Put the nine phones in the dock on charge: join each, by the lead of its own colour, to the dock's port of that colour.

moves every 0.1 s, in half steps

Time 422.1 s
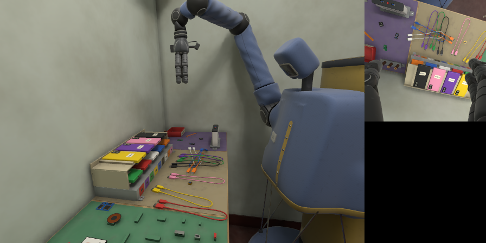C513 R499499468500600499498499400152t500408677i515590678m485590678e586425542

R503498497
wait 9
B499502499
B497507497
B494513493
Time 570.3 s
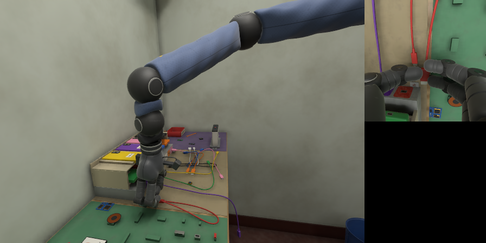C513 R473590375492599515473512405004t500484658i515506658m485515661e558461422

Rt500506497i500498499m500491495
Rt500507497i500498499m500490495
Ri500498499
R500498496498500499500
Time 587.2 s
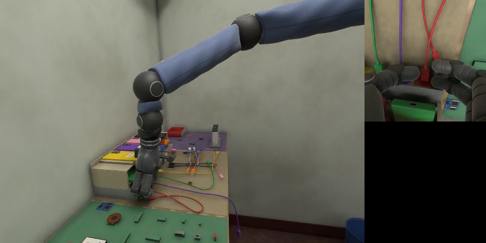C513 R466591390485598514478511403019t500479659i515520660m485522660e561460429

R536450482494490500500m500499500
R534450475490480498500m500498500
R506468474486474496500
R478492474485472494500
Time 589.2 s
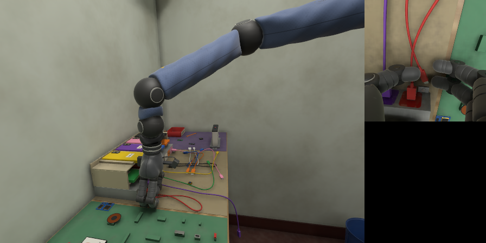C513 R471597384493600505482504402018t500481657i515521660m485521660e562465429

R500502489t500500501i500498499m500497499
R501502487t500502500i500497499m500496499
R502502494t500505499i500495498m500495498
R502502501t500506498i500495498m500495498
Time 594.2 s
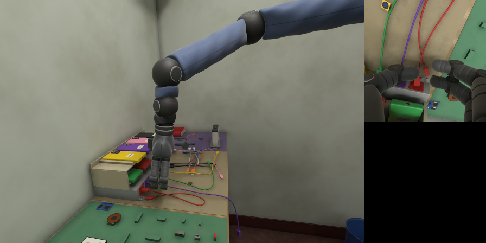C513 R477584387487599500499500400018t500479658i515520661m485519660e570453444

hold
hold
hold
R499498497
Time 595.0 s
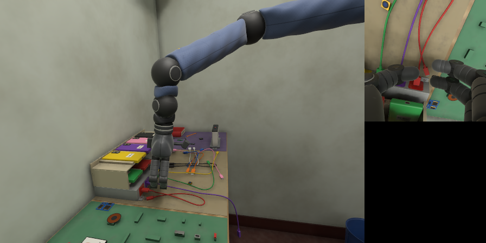C513 R477583387486599500499500400018t500479658i515520661m485519660e570453444

R497520501494492489500
R494542504489486480500
R495548502489486480500
R499542502491488485500e478530465
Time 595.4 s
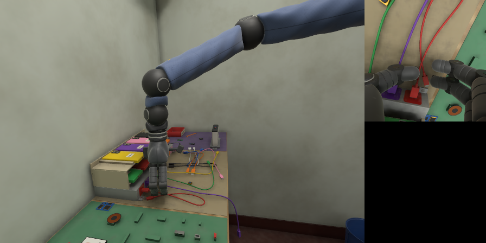C513 R476592388499600492508492401018t500479658i515520661m485519660e567459438

R501536498
R503528493
R508516482
R508504471500500500500
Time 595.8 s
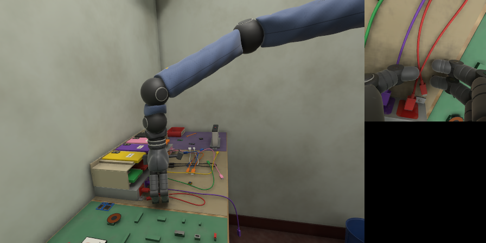C513 R477598385501600490510490401018t500479658i515520661m485519660e565463436

R506500464
R506498464
R508498464
R508498464
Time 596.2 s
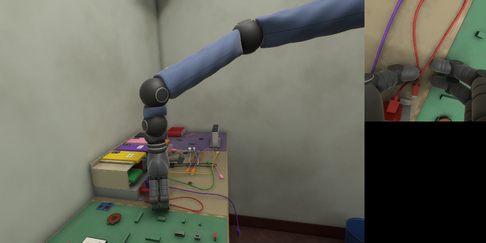C513 R478598378501600490509490401019t500478658i515520661m485519660e564464433

R508498464
R509498469
R504490484t500501501
R498480504
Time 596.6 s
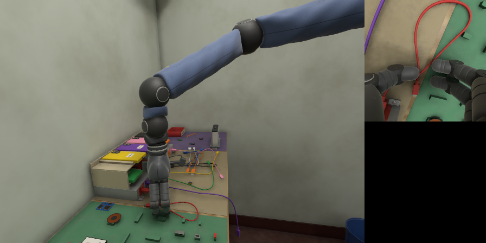C513 R479597374501600490510490401018t500479659i515520661m485519660e563464432

R494464510501508503500t500501500
R487452510504518506500
R476452516509532510500e503478508
R466460520512544514500e498482499
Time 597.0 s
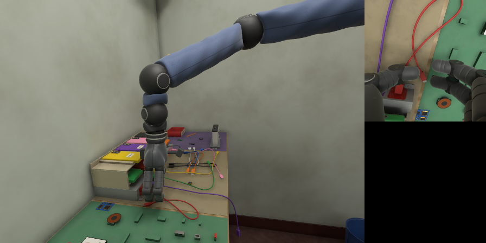C513 R475588377494600495491495401018t500479659i515520661m485519660e564459435

R466468520514544514500
R470472516512536512500
R486486507507520505500
hold
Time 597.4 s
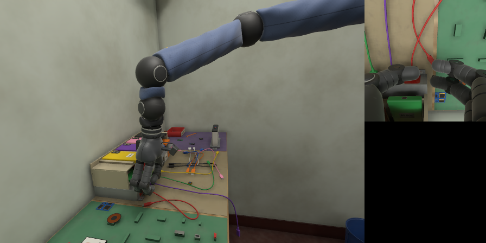C513 R470583381488599504470500405018t500480659i515520661m485519660e564457434

hold
hold
R501498498502500501500
R502496496502498501500
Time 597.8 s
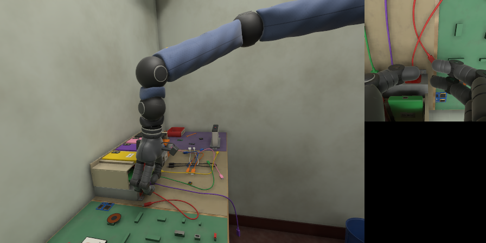C513 R470583381487599504470500405018t500480659i515520661m485519660e564457434

R498488495500486500500
R496480494500472500500
R495470491500456500500
R494464489500444500500
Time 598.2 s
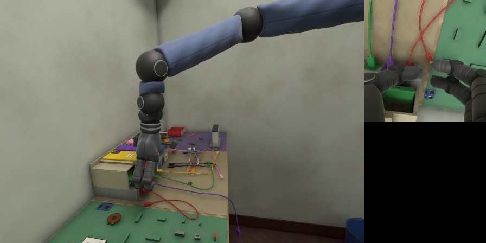C513 R468579380487599501496500400018t500480659i515520661m485519660e564453434

R491460490500440500500e498460495
R491464490500442500500e497460492
R493480491498454499500
R495494491498466499500
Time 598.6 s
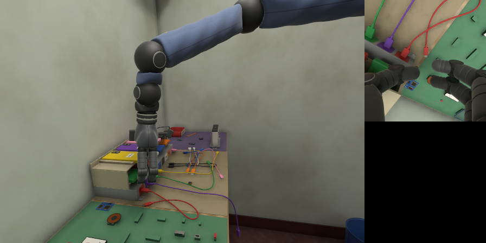C513 R467573378488599495534500406018t500480659i515520661m485519660e564445433

R498500495500482500500
hold
hold
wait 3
R503498499
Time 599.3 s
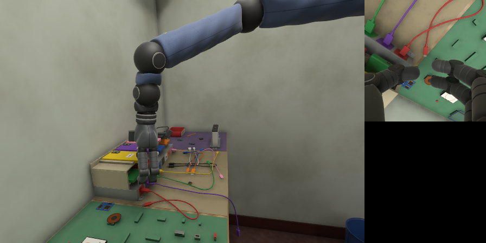C513 R466573378488599495539500408018t500480659i515520661m485519660e563444433

hold
hold
hold
R508518497501516498500t500498500i500501500m500501500
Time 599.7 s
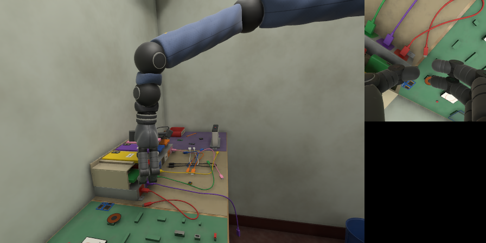C513 R467574378488599495538500407018t500479659i515520661m485519660e564444433

R512540496502532494500
R515554495503540493500t500499500
R515556495505544493500
R514554497502538494500
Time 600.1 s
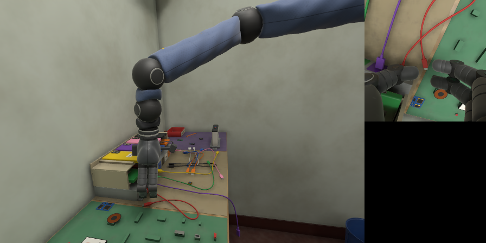C513 R470586378492600500507500400020t500478659i515520661m485520660e562455430

R512548498502530496500e491542481
R508540501502518496500
R503530499501506498500
R501528498
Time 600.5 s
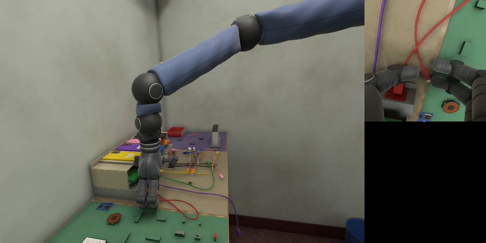C513 R471595378495600501496501400020t500478659i515520661m485520660e560462427

R498524499t500505500i500495500m500495500
R499512497t500506500i500494500
Rm500495500
R503502497t500499500i500494500m500495500
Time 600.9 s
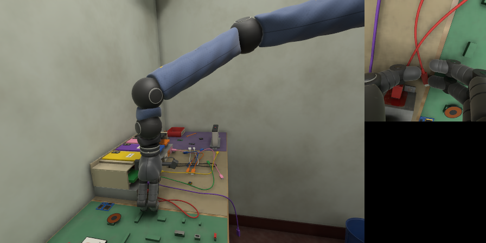C513 R471597379494600501496501400011t500482659i515515661m485515660e560464426

Ri500494500m500495500
Ri500494500m500495500
Ri500494500m500494500
Ri500494500m500494500
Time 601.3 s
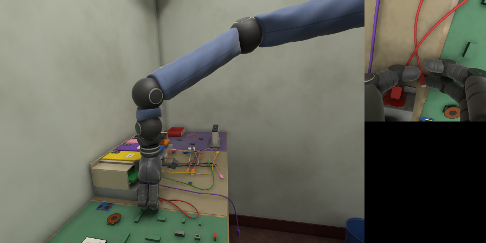C513 R471598378494600501496501400006t500480659i515508661m485509661e560464426

R501500498i500494499m500494499
Rt500502500i500499499m500498499
Rt500505499i500498499m500498499
Rt500507498i500497498m500497498
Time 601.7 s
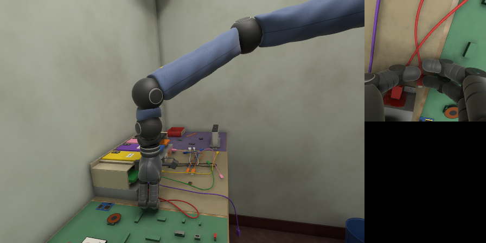C513 R471598378494600501496501400001t500481659i515504660m485506660e560464426

Rt500508497i500496498m500496498
R504494495500500500500i500496498m500495498
R507490494t500507497
R510488496t500507497m500494497
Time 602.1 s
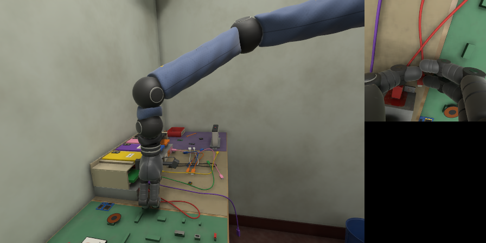C513 R472597378494600501496501400000t500483659i515500658m485507661e560463427

R510488496t500507497i500498500
R508492497m500493496
R503496497
hold
hold
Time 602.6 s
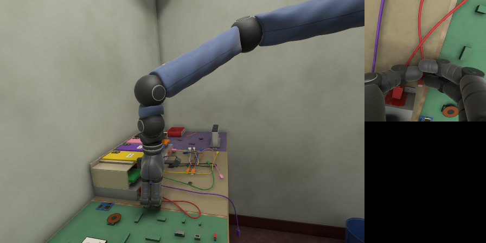C513 R473596378494600501496501400000t500484659i515499658m485507662e561463428

R519496495
R535494493
R544492492
R547494491
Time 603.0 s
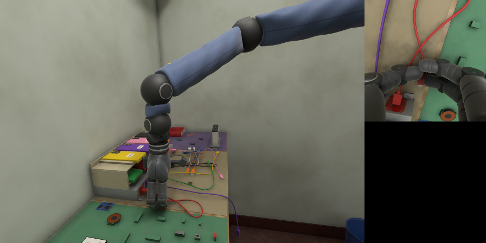C513 R479595377494600501496501400000t500484659i515499658m485507662e563462433

R544496492
R537498494500496500500e510496517
R514502497500488500500
R491506501499482497500
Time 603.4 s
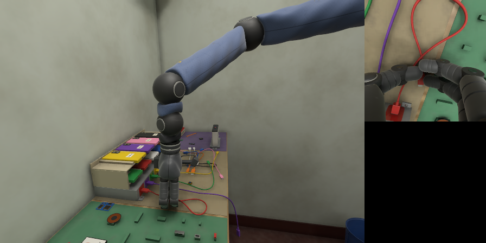C513 R486595376493600501500501400000t500484659i515499658m485507662e566461437

R482510501499480497500
R481508503500482500500m500492496
R490504502500488500500t500504497i500505500m500497497
Rt500499499i500514502m500506498
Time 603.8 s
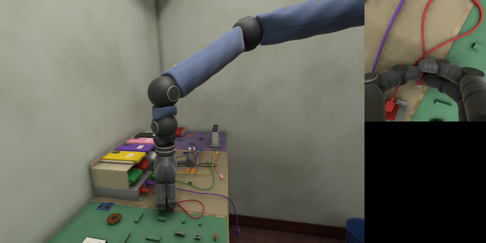C513 R482597377495600500513500401000t500484659i515500658m485508662e564461434

R501498498t500495500i500519502m500511499
Rt500494501i500516502m500512500
Rt500496500m500508500
Ri500504500m500503500
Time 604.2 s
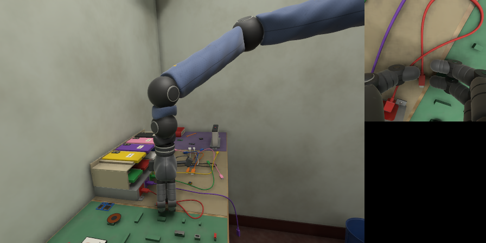C513 R482597377495600500513500401017t500479659i515518660m485519660e564461434

hold
R501494498
R499482497501500503500
R496468498
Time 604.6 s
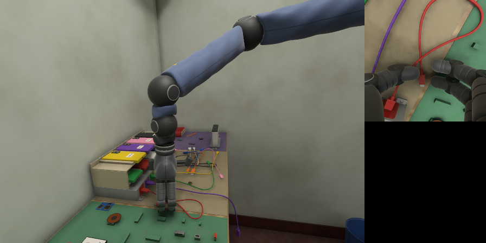C513 R482596377494600500513501401018t500479658i515520660m485520660e565460435

R486456498498498504500
R474448500497496507500
R473448502498496510500e502470510
R478458500499496508500
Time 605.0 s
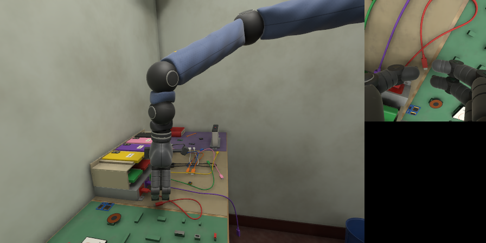C513 R477586378489599499515500401018t500479658i515520660m485520660e566454437

R488476497
R496490498499500502500
hold
hold
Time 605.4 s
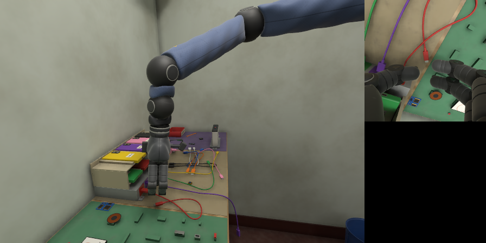C513 R475583378487599498516500401018t500479658i515520660m485520660e566452438

R509524499503488497500t500501500
R515548500509476495500i500498500m500499500
R515554500509474495500
R511546500508480497500i500499500
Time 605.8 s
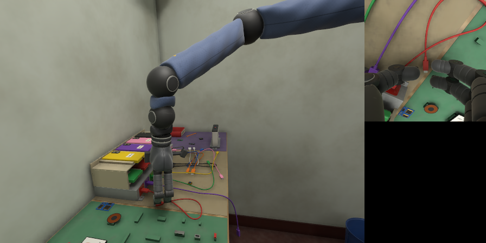C513 R478591378490599500530503405016t500480658i515518660m485519660e564455435

R509538499505488498500m500499500
R505528498
R501514498
hold
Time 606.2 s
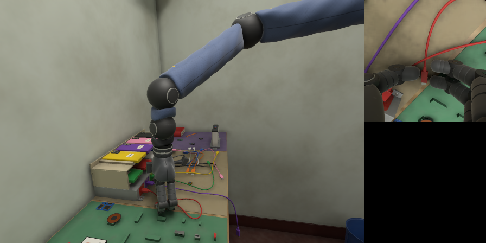C513 R479598378491600502535505406016t500480658i515518659m485518660e563459432

Rt500501500
Ri500500501
R501498498
R501490498e494492493
R499484497i500500502e494488493
